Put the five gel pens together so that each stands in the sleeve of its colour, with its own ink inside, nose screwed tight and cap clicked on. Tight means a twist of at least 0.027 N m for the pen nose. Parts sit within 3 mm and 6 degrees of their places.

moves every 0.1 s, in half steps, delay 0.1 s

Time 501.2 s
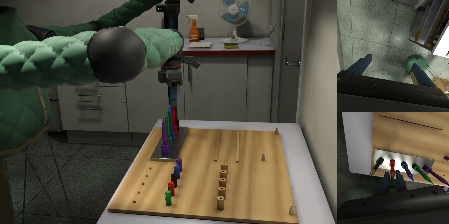C520 R498610561500600500542500409017e468541439 L504567703500600500482500402110e399567746

R498498498500386500500
R498496498500386498500
R496498498500384500500
R496498498502384500500e505518508
R498498500502386500500
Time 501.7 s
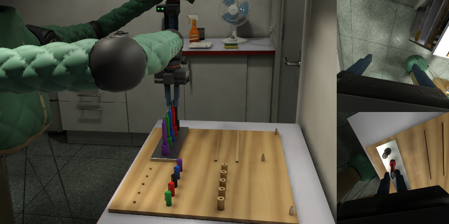C520 R498610561500600500599500488017e468545438 L504567703500600500482500402110e399567746

R498496498500386500500
R498496498500386500500
R498498498500386500500e505514508
R498498498500386500500
R498496498500386500500
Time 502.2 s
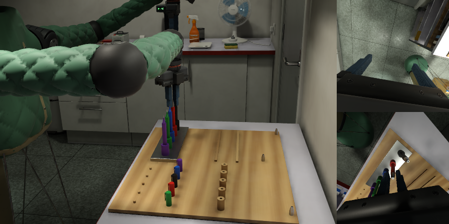C520 R498610561500600500563500577017e468547438 L504567703500600500482500402110e399567746

R498496498500384500500
R498498498502386500500e505516510
R498498498500386500500
R498498498500386500500
R498498498500408500483
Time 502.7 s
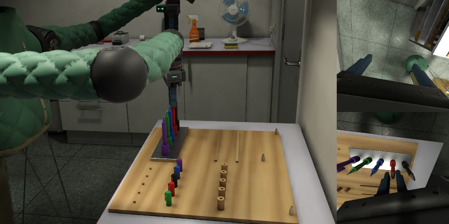C520 R498610561500600500466500594017e468551438 L504567703500600500482500402110e399567746

R498496498500450500500
R498496498500484500500
hold
hold
hold
hold
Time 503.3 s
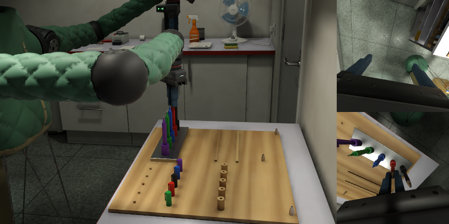C520 R498610561499600500446500584010e468551438 L504567703500600500482500402110e399567746

hold
R496498498500546498500e503494506
R496496498500590498500
R498496498500616500500
R498498498502616500500
R498498498502614500500e503494508
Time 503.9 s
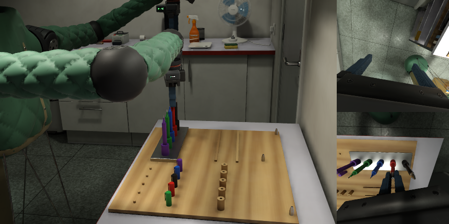C520 R498610561500600500514500599010e468549438 L504567703500600500482500402110e399567746

R498498498500616500500
R498496498500616500500
R498498498500616500500
R498498498500616498500
R498498498500614500500e503488510
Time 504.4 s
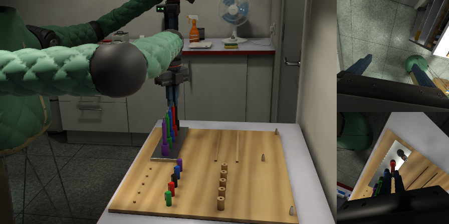C520 R498610561500600500592500539010e468547438 L504567703500600500482500402110e399567746

R498498498500612500500
R498498498500614500500
R498498498500616500500
R498498498500616500500
R498498498500616500500
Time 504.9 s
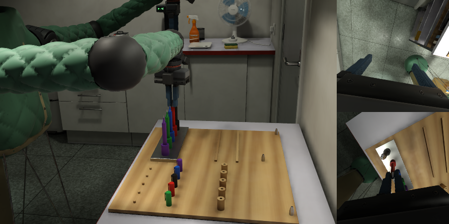C520 R498610561499600500576501436010e468544438 L504567703500600500482500402110e399567746

R498498498498614498500
R498498498498616500500e503484512
R498498498500616500500
R498498498500614500500
R496498498500616500500
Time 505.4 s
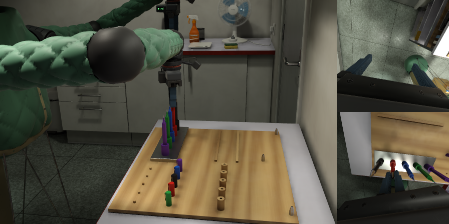C520 R498610561500600500495500400010e467540439 L504567703500600500482500402110e399567746

R498498498500614500500
R498498498500614500500e503486514
R498498498498606500500
R498498498498596500500
R498498498500578500500
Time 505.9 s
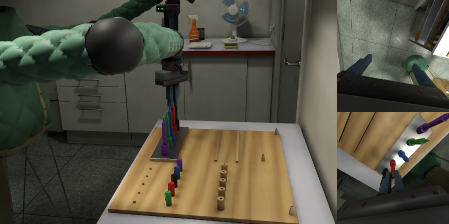C520 R498611561500600500415500447010e467535440 L504567703500600500482500402110e399567746

R498496498500562500500
R498496498500536500500
hold
hold
hold
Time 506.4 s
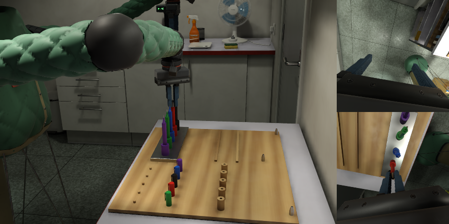C520 R498611561500600500404499473010e467534440 L504567703500600500482500402110e399567746

R498496498500486500500
R498496498502476500513
R498496498502480500500
R496498498
hold
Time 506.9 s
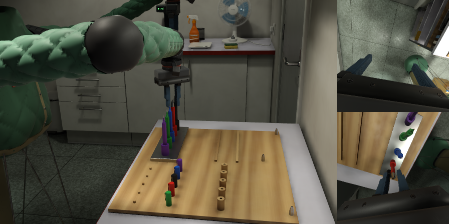C520 R498610561499600500408500462023e467535439 L504567703500600500482500402110e399567746

hold
hold
R498464498500494500500
R504436496500482500500
R526434479500452498500e494480497
R548456461500422500500
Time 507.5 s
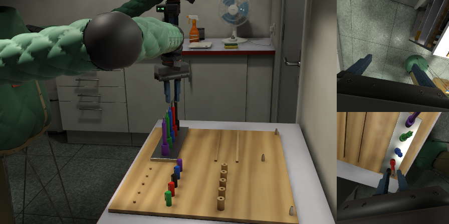C520 R499603560500600500411500454023e465531438 L504567703500600500482500402110e399567746

R565476447500406500500
R571498446500406500500
R573512446500406498500
R571518446500406498500
R570520444500406498500
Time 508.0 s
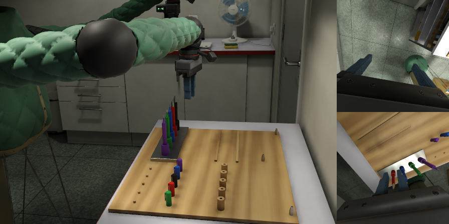C520 R516601548500600500473500404023e464538432 L504567703500600500482500402110e399567746

R569522446500406500500e504534496
R573524446502404500500e504532498
R573524446502404498500
R572526444500404498500
R570526444500406498500
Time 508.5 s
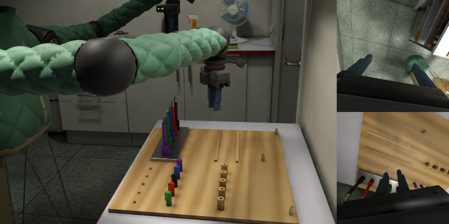C520 R535607534499600500552501415023e463546429 L504567703500600500482500402110e398567746

R571528446500406498500
R569530446500404498500
R569532448500404498500
R569534448500404498500
R565538449500406500500
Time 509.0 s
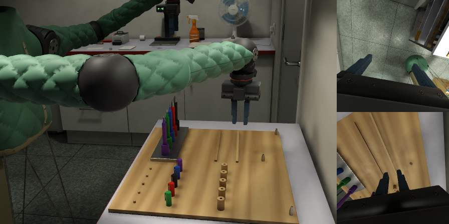C520 R553616520500600500598500482023e464554430 L504567703500600500482500402110e398567746

R556542456500412500500
R545546465502420498500e515530527
R528546477502436498500
R515540486500454498500
R504532496500472498500
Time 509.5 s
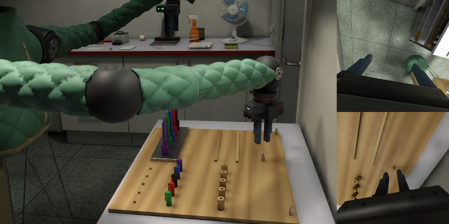C520 R566629511500600500586500551023e466560432 L504567703500600500482500402110e398567746

R498522498
R496514498500496500500
R498506498
R498502498
hold
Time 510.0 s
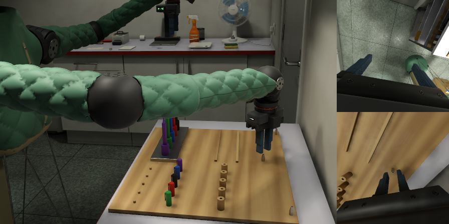C520 R566633511500600500583500556023e466562433 L504567703500600500482500402110e398567746

hold
hold
R498512498
R498524498
R498532498
R498524498
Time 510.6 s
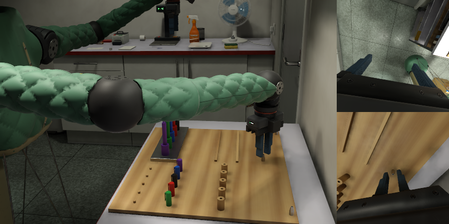C520 R566638511500600500583500556023e466564433 L504567703500600500482500402110e398567746

R498516498
R498508498
R498502498
hold
R498498498500500500477
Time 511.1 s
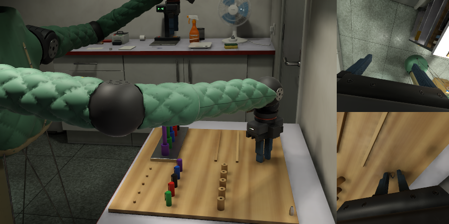C520 R566640511500600500583500556023e466566433 L504567703500600500482500402110e398567746

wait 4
R498500498
R498502498
hold
hold
R494470501500490500500
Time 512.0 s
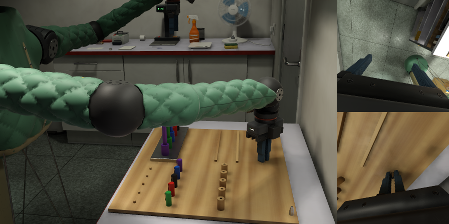C520 R566640511500600500583500556010e466566433 L504567703500600500482500402110e398567746

R485436506500474498500
R458410521500450498500
R425406536500430500500
R404414546500422502500
R397424549500418502500
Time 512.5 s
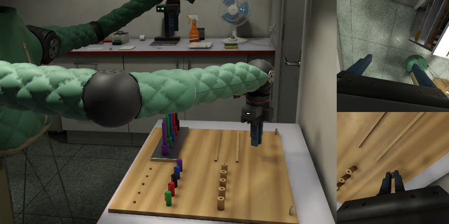C520 R556624516501600500555500583010e463556427 L504567703500600500482500402110e398568746

R393432554500418502500
R391436556500418502500e496468496
R389438556500418502500
R383438557500418502500
R383440557500424502500
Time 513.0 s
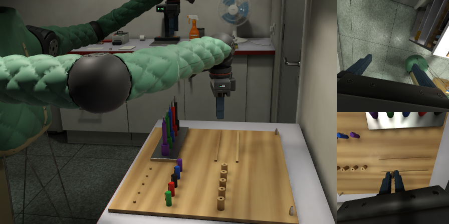C520 R529607531501600500486500599010e460548423 L504567703500600500482500402110e399567746

R387446556500432502500
R393452554500456502500
R401462549e510480521
R414482543e513486525
R431504533
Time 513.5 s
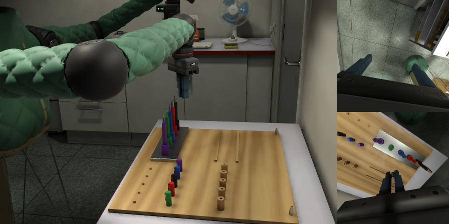C520 R501595545500600500449500586010e460542425 L504567703500600500482500402110e399567746

R458524521
R483530506
R494528501
R498520498
R498510498
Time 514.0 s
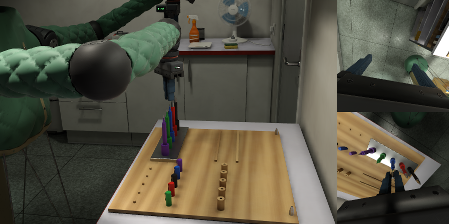C520 R496602548500600500449500586010e462546426 L504567703500600500482500402110e399567746

R498502498
hold
hold
R498498498
hold
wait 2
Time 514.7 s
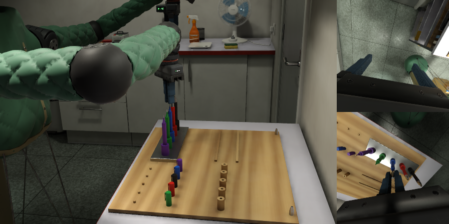C520 R496603548500600500449500586010e462546426 L504567703500600500482500402110e399567746

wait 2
R498506498
R498514498
R498520498
R498516500
R498512500
R498508498
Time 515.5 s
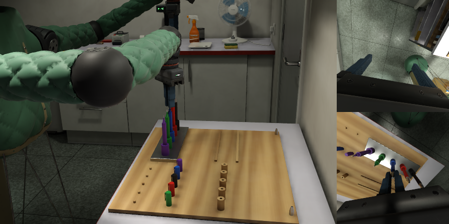C520 R496607548500600500449500586010e462549426 L504567703500600500482500402110e399567746

R498504498
R498502498
R498502498
R498504498
R498504498
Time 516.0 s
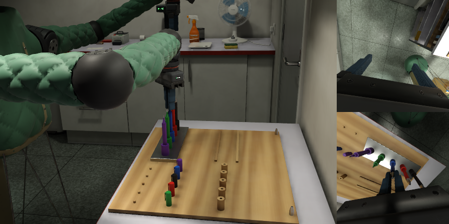C520 R496609548500600500449500586010e462550426 L504567703500600500482500402110e399567746

R498504498
R498502498
hold
hold
R498500498500544500500e505498510
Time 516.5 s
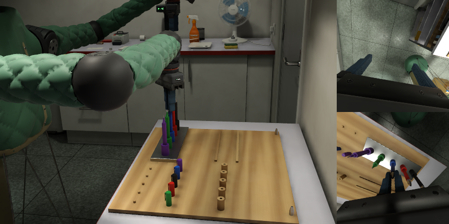C520 R496610548500600500449500586010e462550426 L504567703500600500482500402110e399567746

R498500498500590500500
R498500498500614500500
R498500496500614500500e502496504
R498500496500616500500
R496500498500616498500
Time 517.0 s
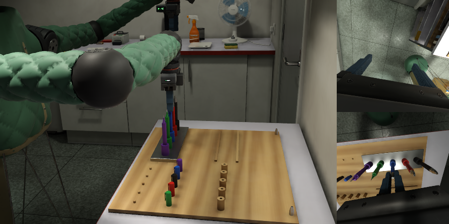C520 R496610548500600500526500597010e462547426 L504567703500600500482500402110e399567746

R496500498500618498500
R498500498500616500500e503492506
R498500496500616500500
R498500498500618500500
R496500498500616500500
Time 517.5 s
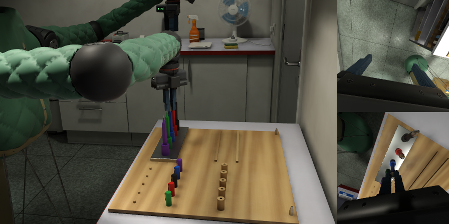C520 R496610548500600500596500528010e461545426 L504567703500600500482500402110e399567746

R496500498500616500500e505492510
R496500498500614498500
R496500498500616498500
R496500498500616500500
R498500498500614500500e505492513
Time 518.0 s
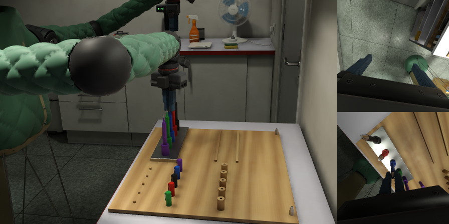C520 R495610548500600500574500432010e461542427 L504567703500600500482500402110e399567746

R498500498500614500500
R498500500500612500500e505490513
R498500500500616500500
R498500500500616500500
R498500498500614500500e503486510
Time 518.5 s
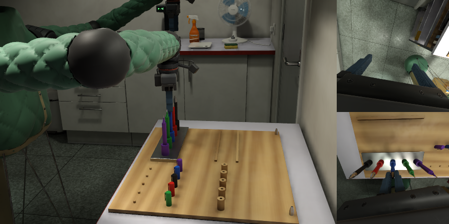C520 R495610548500600500481500402010e461538427 L504567703500600500482500402110e399567746

R498500498500614500500
R498502500500616500500
R498500500500612500510
R498500498500578500507
R498502498500536500500
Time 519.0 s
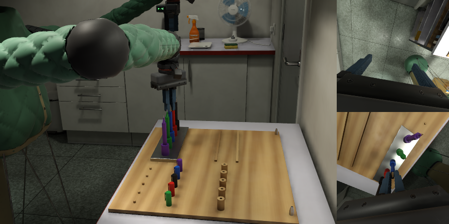C520 R496610548500600500407500462010e461534428 L504567703500600500482500402110e399567746

R498500498
R498496498500496500500
R498494498500462500500e505502506
R498494498500420500500
R498494498500392500500
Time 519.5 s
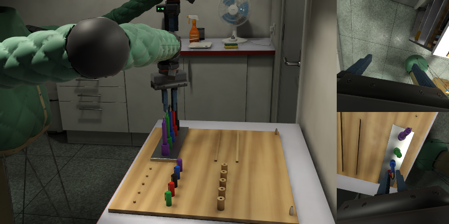C520 R496610548500600500416500446017e461534428 L504567703500600500482500402110e399567746

R498496498500384500500
R498498498500384500500e506520501
R498498498502384500500
R496496498502384500500
R496498498500386500500
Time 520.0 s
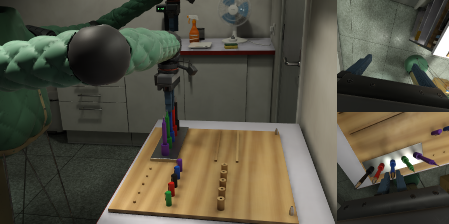C520 R496610548500600500492500400017e461540427 L504567703500600500482500402110e399567746

R498498498500386498500e507516507
R500498498500386498500
R498496498500386500500
R498498498500384500500
R498498498500386500500e507516507
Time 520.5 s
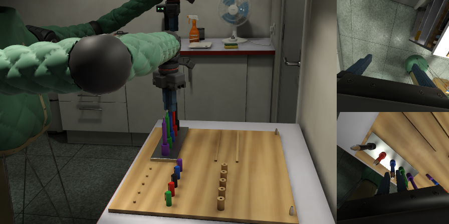C520 R496610548500600500581500441017e462543427 L504567703500600500482500402110e399567746

R498498498500386500500
R498496498500386500500
R498498498502384500500e505518506
R498498498500384500500
R498498498500386500500
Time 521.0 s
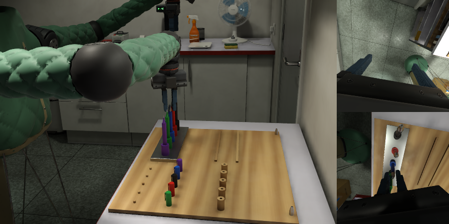C520 R496610548500600500588500547017e462546426 L504567703500600500482500402110e399567746

R498496498500384500500
R498496498500386500500e504510504
R498498498500386500500
R496498498500384500500
R496498498500384500500
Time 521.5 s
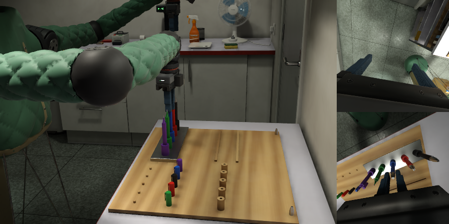C520 R496610548500600500506500600017e462549426 L504567703500600500482500402110e399567746

R498496498500386500483e505510506
R498498498500414500500
R498498498500456500500
hold
hold
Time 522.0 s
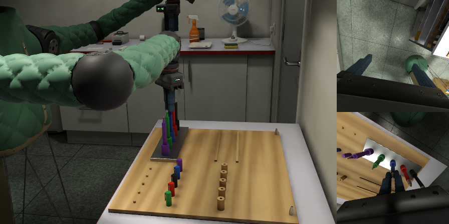C520 R496610548500600500449500586010e462550426 L504567703500600500482500402110e399567746

R498498498500530500500
R498498498500572500500
R498498498500604500500
R498498498500614500500e505494512
R498498498500614500500
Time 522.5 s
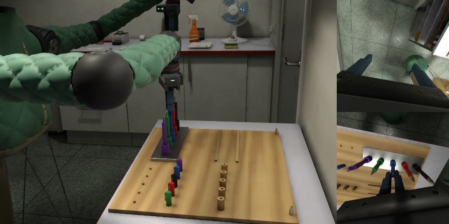C520 R496610548500600500510500600010e462549426 L504567703500600500482500402110e399567746

R498498498500614500500
R498498498500614500500e505496510
R498498498500614498500
R498498498500614498500
R498498498500614500500e505494512
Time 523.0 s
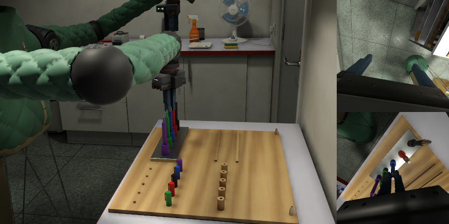C520 R496610548500600500585500553010e462546426 L504567703500600500482500402110e398567746

R498498498500616500500
R498498498500614500500
R498498498500614500500e503488508
R498498498500614500500
R498498498500616500500
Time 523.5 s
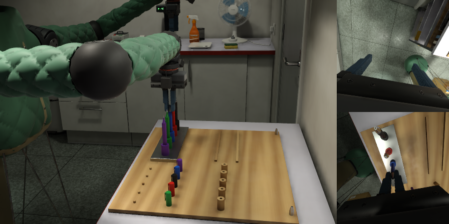C520 R496610548500600500590500457010e461543427 L504567703500600500482500402110e399567746

R498498498500616500500
R498498498500616500500
R496498498498614500500e505488512
R496498498498614500500
R498498498500614500500
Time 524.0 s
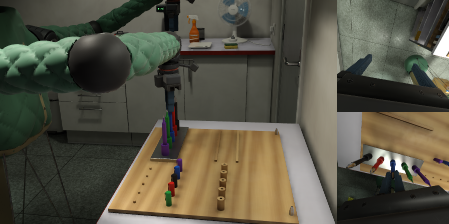C520 R496610548500600500509500400010e461539427 L504567703500600500482500402110e399567746

R498498498500614500500e503488508
R498498498500616500500
R498498498500616500500
R498498498500614500500
R498498498500594500510e506490515
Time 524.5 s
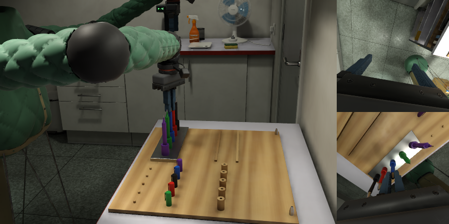C520 R496610548500600500420500440010e461536428 L504567703500600500482500402110e399567746

R496498498500552500507
hold
hold
hold
hold
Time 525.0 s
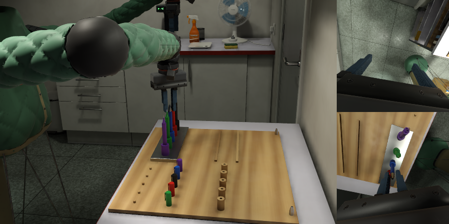C520 R496610548500600500405500469017e460534428 L504567703500600500482500402110e399567746

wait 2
R500496500500456500500
R500496500500410500500
R498496498500386500500e509522509
R498496496500384500500
R498496498500382498500
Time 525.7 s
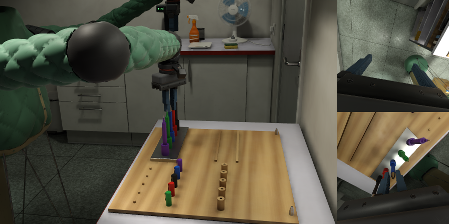C520 R496610548500600500439500420017e461537428 L504567703500600500482500402110e399567746

R498498498500386498500e507518505
R498498498500386500500
R498498498500384500500
R498498498500386500500
R498498498500384500500e507520505
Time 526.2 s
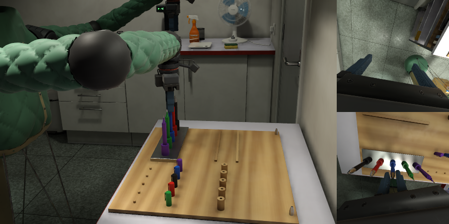C520 R496610548500600500536500407017e461542427 L504567703500600500482500402110e399567746

R498496498500384500500
R496496498502384500500e505514506
R496498498502384500500
R498498498500386500500
R498498498500386500500
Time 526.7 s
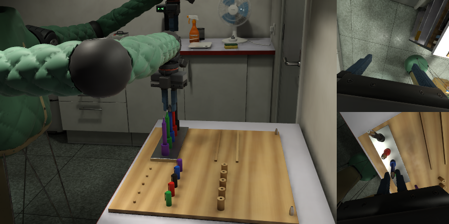C520 R496610548500600500598500482017e462545426 L504567703500600500482500402110e399567746

R498496500500386500500e507514507
R498498498500384500500
R498496498500386500500
R498498498500386500500e504514504
R498498498502386500500
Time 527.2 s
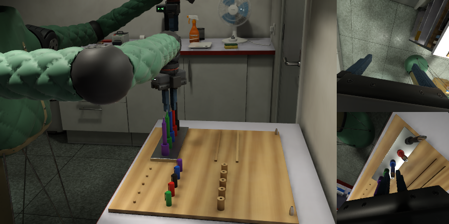C520 R496610548500600500568500574017e462548426 L504567703500600500482500402110e399567746

R498498498502384500500
R498498498500384500500e507516509
R498496498500384498500
R498496500500390500483
R498498498500422500500
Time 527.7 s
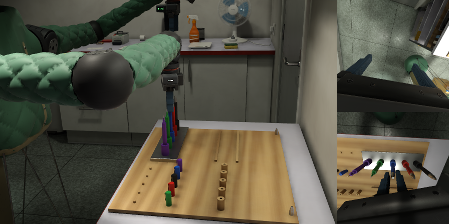C520 R496610548500600500472500596017e462550426 L504567703500600500482500402110e398567746

R498498498500466500500
hold
R496498498500502500500
R498498498500536500500e505496512
R498498498500580500500
